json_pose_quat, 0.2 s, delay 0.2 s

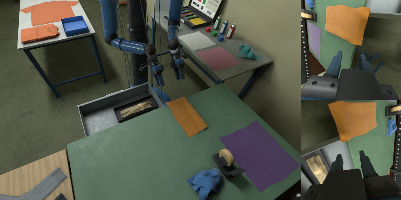R 439 -76 276, 67 4 -74, 74 -4 67, 45. L 441 75 278, 67 -4 -74, -74 -3 -67, 45. Base. Camera 1057 -452 1007, -56 28 -78, 42 91 2
{"right": {"position": [0.439, -0.076, 0.276], "rotation": [0.235, 0.667, 0.653, 0.272], "gripper": 0.045}, "left": {"position": [0.441, 0.075, 0.278], "rotation": [0.238, -0.665, 0.655, -0.270], "gripper": 0.045}, "base": [0.000, 0.000, 0.000]}

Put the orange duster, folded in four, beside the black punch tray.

{"right": {"position": [0.440, -0.073, 0.276], "rotation": [0.236, 0.667, 0.653, 0.270]}, "left": {"position": [0.442, 0.078, 0.277], "rotation": [0.237, -0.665, 0.654, -0.271]}, "base": [0.000, 0.002, 0.000]}
